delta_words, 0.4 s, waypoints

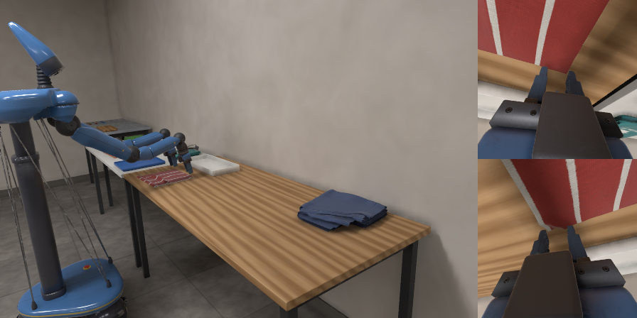R -348 581 2073, 18 98 13, -46 -4 89, 36. L -486 582 2263, 15 98 11, -68 2 74, 36. Base. Camera 628, -1 24 97, 100 5 0

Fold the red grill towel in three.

R right 4 down 30 away 5 tipaway 1 tipright 1 L right 3 down 30 away 2 tipaway 1 tipright 1 B500500500
